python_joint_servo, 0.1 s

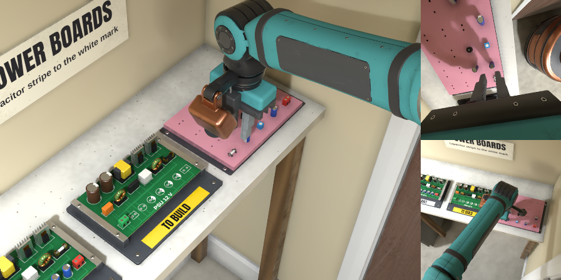R joints 6 7 103 -1 70 -104, 709 -70 43, 0 -1 -100, -99 -14 0, 20. Camera 174 539 873, 48 -48 -73, -68 -73 3
arm.servo_j([0.104, 0.123, 1.794, -0.010, 1.221, -1.807])
arm.gripper.move(0.020)

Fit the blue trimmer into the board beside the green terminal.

arm.servo_j([0.182, 0.142, 1.787, -0.006, 1.211, -1.886])
